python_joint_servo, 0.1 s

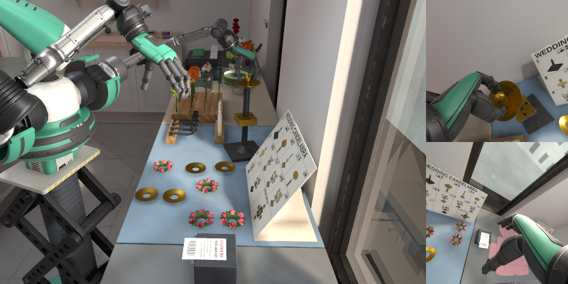R joints 126 28 -75 94 -94 103 -115, 451 -40 469, -1 0 -100, 100 0 -1, 96, tips 15 -12 123, 21 106 124, 4 106 125, -13 107 122, -28 104 102. L joints 142 77 -119 85 76 -76 36, 520 530 343, 4 1 -100, -87 -49 -4, 38, tips 15 -21 124, 24 -74 126, 7 -75 125, -10 -40 61, -21 -39 56. Torso joints 294. Base. Camera 835 -762 743, -30 84 -46, 94 34 1
right.servo_j([2.192, 0.489, -1.313, 1.641, -1.639, 1.791, -2.009])
right.gripper.move(0.096)
right.move_thumb(0.015, -0.012, 0.123)
right.move_index(0.021, 0.106, 0.124)
right.move_middle(0.004, 0.106, 0.125)
right.move_ring(-0.013, 0.107, 0.122)
right.move_little(-0.028, 0.104, 0.102)
left.servo_j([2.486, 1.335, -2.081, 1.485, 1.335, -1.332, 0.620])
left.gripper.move(0.038)
left.move_thumb(0.015, -0.021, 0.124)
left.move_index(0.024, -0.074, 0.126)
left.move_middle(0.007, -0.075, 0.125)
left.move_ring(-0.010, -0.040, 0.061)
left.move_little(-0.021, -0.039, 0.056)
torso.move(0.294)
base.move(0.000, 0.000, 0.000)

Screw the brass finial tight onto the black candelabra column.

right.servo_j([2.190, 0.491, -1.314, 1.644, -1.640, 1.789, -2.007])
left.servo_j([2.469, 1.201, -2.144, 1.472, 1.194, -1.527, 1.147])
left.move_thumb(0.015, -0.020, 0.124)
left.move_index(0.024, -0.073, 0.125)
left.move_middle(0.007, -0.074, 0.125)
left.move_ring(-0.010, -0.040, 0.063)
left.move_little(-0.021, -0.040, 0.058)
torso.move(0.295)
